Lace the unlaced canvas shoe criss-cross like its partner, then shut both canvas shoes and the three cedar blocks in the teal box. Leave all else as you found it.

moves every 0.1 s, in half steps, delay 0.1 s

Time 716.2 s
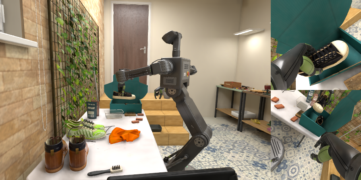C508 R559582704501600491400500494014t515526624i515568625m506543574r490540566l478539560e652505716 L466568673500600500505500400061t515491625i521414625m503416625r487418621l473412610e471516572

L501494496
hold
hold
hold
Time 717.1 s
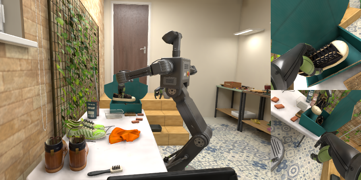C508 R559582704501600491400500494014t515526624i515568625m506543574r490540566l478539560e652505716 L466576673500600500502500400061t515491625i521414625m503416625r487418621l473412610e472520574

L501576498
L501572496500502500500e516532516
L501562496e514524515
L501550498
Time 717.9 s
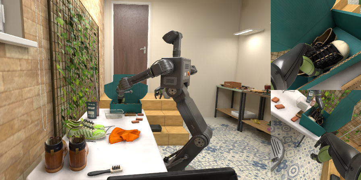C508 R560582704501600491400500494014t515526624i515568625m506543574r490540566l478539560e652504717 L466600673499600502500502400062t515494624i521417625m504418624r487420621l473412610e478532577

Lt501500500i500497500m500495500r500493500
Lt500501500i500497500m500495500
Lt500501500m500494500
L501494496m500494500
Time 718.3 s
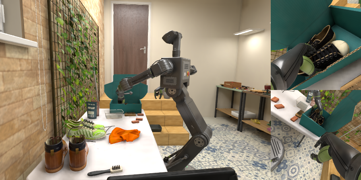C508 R559582705501600491400500494014t515526624i515568625m506543574r490540566l478539560e652504717 L466603673499600501499501400065t515494625i521413626m504416625r487413622l473413610e478533578

L503456499m500494500
L503412499m500494500
L499388497m500499500
L503392492500502500500t500507500i500493500m500495500r500492500l499490497e476444483
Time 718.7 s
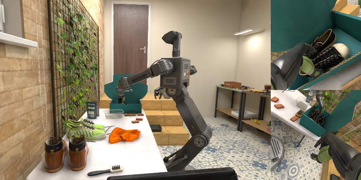C508 R559582705501600491400500494014t515526624i515568625m506543574r490540566l478539560e652504717 L466595674499600500499500400069t515494625i521412626m504410625r487412621l473413610e476529576

L511412474500508500500
L519438451500518500500l499493497
L533470422500532500500l499496498
L540494400500542500500
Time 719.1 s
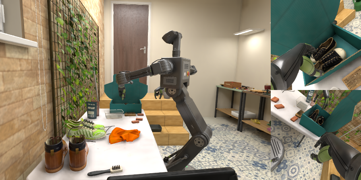C508 R559582705501600491400500494014t515526624i515568625m506543574r490540566l478539560e652504716 L468576668499600500493500400080t515501625i521406626m504405625r487405621l473407608e471520569

L545506386499546497500
L547508387499548497500
L547508387500548500500e512496415
L547510387500548500500e515492419
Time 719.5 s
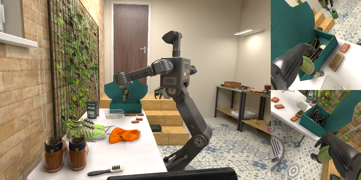C508 R559582704501600491400500494014t515526624i515568625m506543574r490540566l478539560e652504716 L477576646499600501461500408081t515501625i521405626m504405625r487404621l473407608e472520550

L547510387499546497500
L548510385499548497500
L547508387498548499500
L546510389498546499500
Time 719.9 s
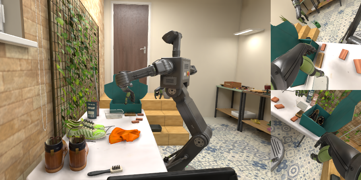C508 R559582704501600491400500494014t515526624i515568625m506543574r490540566l478539560e652504717 L487578622499600501432500426081t515501625i521405626m504405625r487404621l473407608e476519532

L546512391498546499500
L542516396498546499500
L533536421499534497500
L522558448499520497500e512504483
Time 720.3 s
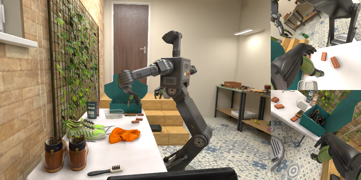C508 R559582704501600491400500494014t515526624i515568625m506543574r490540566l478539560e652504717 L496580599499600500412499453081t515501625i521405626m504405625r487404621l473407608e482516518

L508578475
L501582492
L501556498
hold
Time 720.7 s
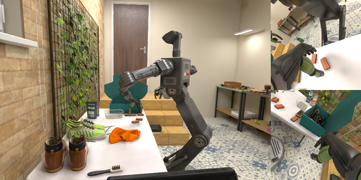C508 R559582704501600491400500494014t515526624i515568625m506543574r490540566l478539560e652504717 L499595592500600500408500462081t515501625i521405626m504405625r487404621l473407608e484520517

hold
hold
hold
hold
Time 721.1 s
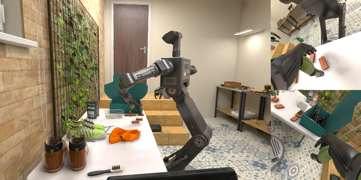C508 R559582704501600491400500494014t515526624i515568625m506543574r490540566l478539560e652504717 L499598592500600500408500461081t515501625i521405626m504405625r487404621l473407608e484521518

L498498499
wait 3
Lt500501500i500499500
Lt500503500i500496500m500498500r500508500l500498499
Lt500506499i501493499m501494500r501533492l501516503
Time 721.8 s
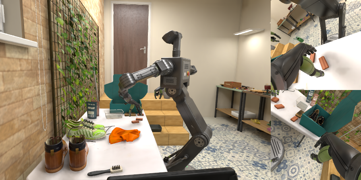C508 R559582704501600491400500494014t515526624i515568625m506543574r490540566l478539560e652504717 L498598592500600500408500461082t515502625i521405626m504405625r487404621l473407608e484521518

Lt500508499i502491499m502491500r502552469l505545491
Lt500508499i502493499m502491500r502544451l506552465
Lr502521457l504534451
Lr501504475l500507461
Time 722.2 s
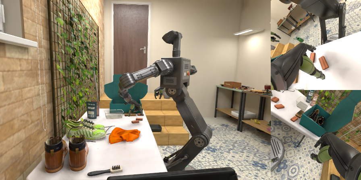C508 R559582704501600491400500494014t515526624i515568625m506543574r490540566l478539560e652504717 L498598592500600500408500461096t515511623i523394624m506395625r489459582l479461588e484521518

Ll500498483
Lr500501497
Lr500500498l501500498
Lr500500499
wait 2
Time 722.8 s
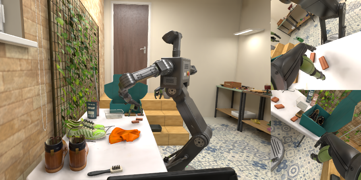C508 R559582704501600491400500494014t515526624i515568625m506543574r490540566l478539560e652504717 L498598592500600500408500461096t515512623i523396625m506394625r490460566l479461560e484521518

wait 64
L498522499t500490502i500505501m500506500
L497544497i500505501m500511500
L499548497i500503500m500505500
L499542497i501498499m500505500
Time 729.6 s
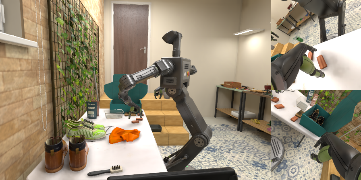C508 R559582704501600491400500494014t515526624i515568625m506543574r490540566l478539560e652504717 L498604592500600500408500461086t515504625i523404627m506402625r490460566l479461560e484523519

L500538500
L500534500i501496498
L501518498t500499500i500493498
Lt500494501i500496499m500502500r500500498l500499498
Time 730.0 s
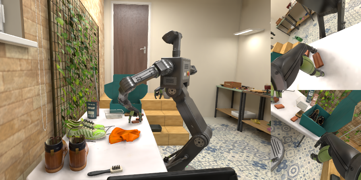C508 R559582704501600491400500494014t515526624i515568625m506543574r490540566l478539560e652504717 L498612592500600500408500461083t515502625i524405627m506404625r490460566l479461560e484527522

Lt500500499i500497498m500501500r500500501l500500499
Lt500498500i500498499m500505500r500500501
L500500500t500499499m500505500r500500501l500500501
Lt500497500m500505500
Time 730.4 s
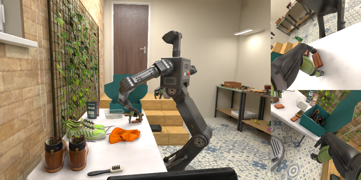C508 R559582704501600491400500494014t515526624i515568625m506543574r490540566l478539560e652504717 L498612592500600500408500462079t515500625i523404627m506408625r490460566l479461559e484527522

Lt500497500m500505500
Lt500496500i501494498m500505500
Li501492498m500505500
Lt500497500m500505500
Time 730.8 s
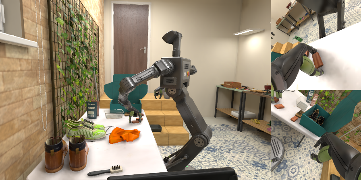C508 R559582704501600491400500494014t515526624i515568625m506543574r490540566l478539560e652504717 L498612592500600500408500462072t515496625i523404627m506413625r490460566l479461560e484528522

L501498498t500496500i500494498m500505500
Lm500505500
Lt500497500m500505500
Lt500497500m500505500
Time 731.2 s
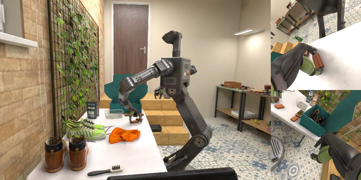C508 R559582704501600491400500494014t515526624i515568625m506543574r490540566l478539560e652504717 L498612592500600500408500461068t515492625i523400626m506419625r490460566l479461560e484527522

Lt500498500i500498500m500501500
Lt500493500i500499500m500502499r500500498l500500498
Lt500488500i500503501m500504499r500500497l501500497
Lm500505499r500500497
Lt500491499i500504501m500508499r500500497l501499497
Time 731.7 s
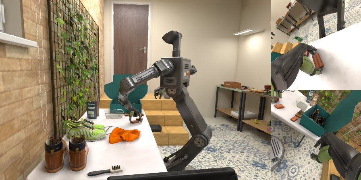C508 R559582704501600491400500494014t515526624i515568625m506543574r490540566l478539560e652504717 L498612592500600500408500461066t516490625i523400626m506419625r490460565l479461558e484527522

Lm500509498r500500497
Lr500500497l500500498
Lt499491499i500501500m500510498r500500497l500500498
hold
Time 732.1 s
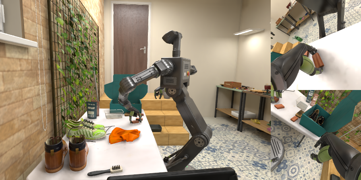C508 R559582704501600491400500494014t515526624i515568625m506543574r490540566l478539560e652504717 L498612592500600500408500461063t516489624i523404627m506419625r490460560l479460554e484527522

Lr500499497l500499498
L500496500
L500494500
L501490498r500499498l500499498
L501474498
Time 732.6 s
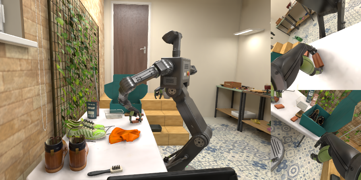C508 R559582704501600491400500494014t515526624i515568625m506543574r490540566l478539560e652504717 L498612592500600500408500462062t516489624i523404627m506419625r490459558l478459552e484527522

L501460498
L501470498r499498499
L503488499
hold
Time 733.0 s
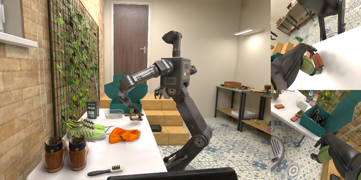C508 R559582704501600491400500494014t515526624i515568625m506543574r490540566l478539560e652504717 L498606592500600500408500461062t516489624i523404627m506419625r490458556l478458551e484525520

hold
L501458534500484500500e490484505
L504416569500468500500
L506398582500462500500
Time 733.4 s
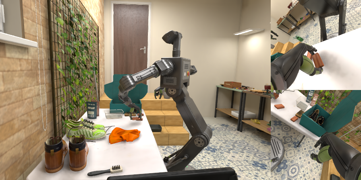C508 R559582704501600491400500494014t515526624i515568625m506543574r490540566l478539560e652504717 L498603594500600500410500457062t516489624i523404627m506419625r490457556l478458551e483523520

L506402582500462500500
L505422590500460500500
L506444601500458500500
L507470615500454500500
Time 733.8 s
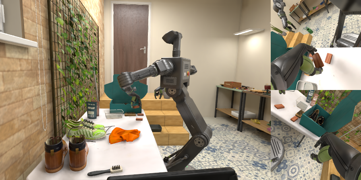C508 R559582704501600491400500494014t515526624i515568625m506543574r490540566l478539560e652504717 L499583613500600500425500433062t516489624i523404627m506419625r490457556l478458551e479520526

L506486625502452501500e473516592
L507496627502452501500
L507500627500452500500
L508500625500452500500
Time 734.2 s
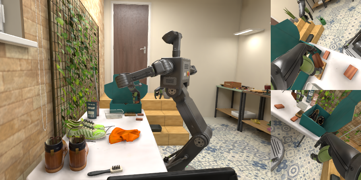C508 R559582704501600491400500494014t515526624i515568625m506543574r490540566l478539560e652505717 L501579640500600500452500412062t516489624i523404627m506419625r490457556l478458551e473524546

L506500625502452501500
L506500625502452501500
L506508614502454501500
L505536580502468501500
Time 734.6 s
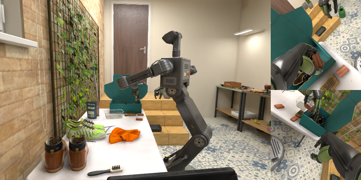C508 R559582705501600491400500494014t515526624i515568625m506543574r490540566l478539560e652505716 L502579668501600500485500401062t516489624i523404627m506419625r490457556l478458551e475529571

L500566542499484502500
L497590514499492502500
L498600499
L500594494
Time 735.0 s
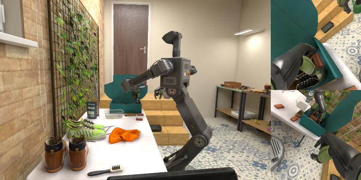C508 R559582705501600491400500494014t515526624i515568625m506543574r490540566l478539560e652505716 L503591680500600500501500400062t516489624i523404627m506419625r490457556l478458551e482537582

L499582496t498491499e522530503
L499562496e516520503
L499542497t499493500m500507499
L501520496t500497500m500502500
